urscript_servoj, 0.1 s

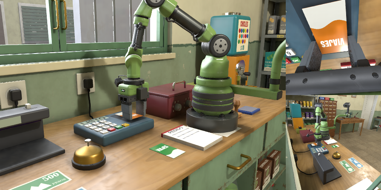R joints 38 50 119 -3 13 48, 218 -170 854, 0 0 -100, -100 0 0, 53. Camera 801 429 1107, -70 -67 -22, -69 72 0
servoj([0.6630, 0.8646, 2.0753, -0.0513, 0.2327, 0.8462])
rq_move(111)

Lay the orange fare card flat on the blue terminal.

servoj([0.6630, 0.8886, 2.0705, -0.0450, 0.2095, 0.8508])
rq_move(127)
